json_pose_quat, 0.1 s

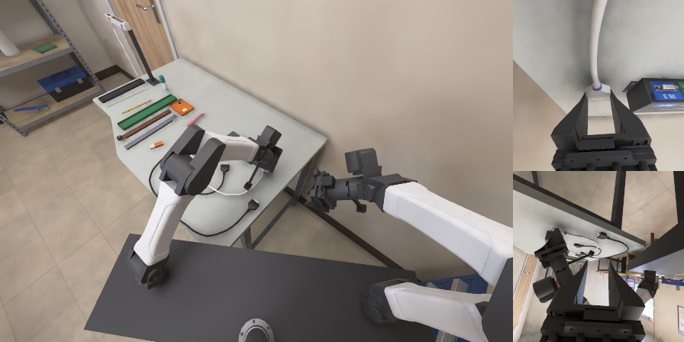R 322 -123 921, 17 75 -64, -98 17 -6, 37. L 518 25 788, 53 -22 -82, 38 93 0, 39. Camera 25 9 1494, 55 7 -83, 12 -99 0
{"right": {"position": [0.322, -0.123, 0.921], "rotation": [0.343, -0.592, 0.684, 0.252], "gripper": 0.037}, "left": {"position": [0.518, 0.025, 0.788], "rotation": [0.293, 0.183, 0.937, -0.058], "gripper": 0.039}}

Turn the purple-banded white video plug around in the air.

{"right": {"position": [0.329, -0.120, 0.915], "rotation": [0.388, -0.631, 0.632, 0.227]}, "left": {"position": [0.509, 0.018, 0.812], "rotation": [0.291, 0.243, 0.921, -0.094], "gripper": 0.029}}
